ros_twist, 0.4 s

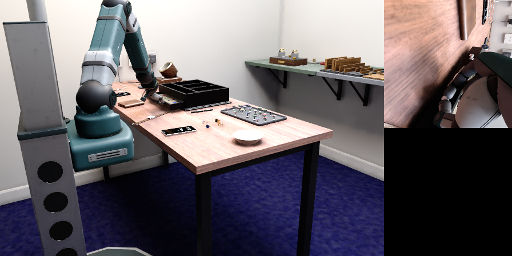R 440 486 27, 69 5 -72, -16 98 -9, 0, tips 18 35 107, 19 55 109, 7 44 63. Base. Camera -80 -1011 419, 39 87 -31, 91 -42 -3

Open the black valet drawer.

twist: {linear: {x: -0.090, y: -0.005, z: 0.001}, angular: {x: 0.01, y: -0.01, z: 0.11}}
gripper: {position: 0.000}
thumb: {thumb_x: 0.000, thumb_y: 0.000, thumb_z: 0.000}
index: {index_x: 0.000, index_y: 0.000, index_z: 0.000}
middle: {middle_x: 0.000, middle_y: 0.002, middle_z: 0.000}
cmd_vel: {linear: {x: 0.000, y: 0.000}, angular: {z: 0.000}}
